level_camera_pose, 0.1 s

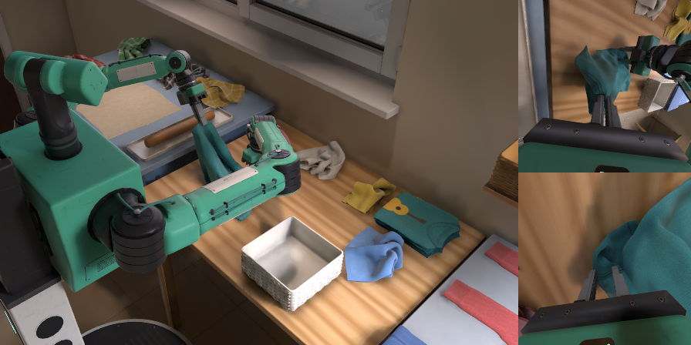R -12 1088 1356, -11 99 5, -73 -5 -68, 28. L -189 910 1417, 34 86 -37, 59 -51 -63, 4. Base. Camera 1114, 0 62 78, 100 0 0
R497772589489599505427495432028 L453728604534586463559449437004 B500500500

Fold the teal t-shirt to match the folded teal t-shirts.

R497775589489599505427496432028 L453727604535586463559449437000
